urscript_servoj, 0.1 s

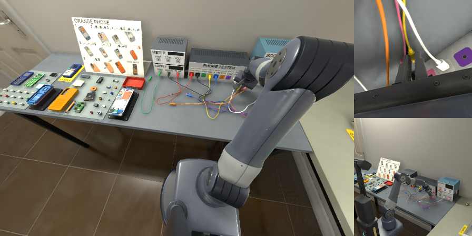R joints 15 34 81 0 39 15, 608 -149 843, 41 -12 -90, 48 87 11, 10. Torso joints 343. Base. Camera 10 162 1355, 53 7 -84, 13 -99 0
servoj([0.2655, 0.5969, 1.4147, -0.0034, 0.6852, 0.2587])
rq_move(233)
set_torso([0.343])
set_base([0.000, 0.000, 0.0000])

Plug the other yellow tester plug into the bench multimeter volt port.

servoj([0.2383, 0.5999, 1.4071, -0.0923, 0.7007, 0.3298])
rq_move(254)
set_base([0.000, 0.000, 0.0002])
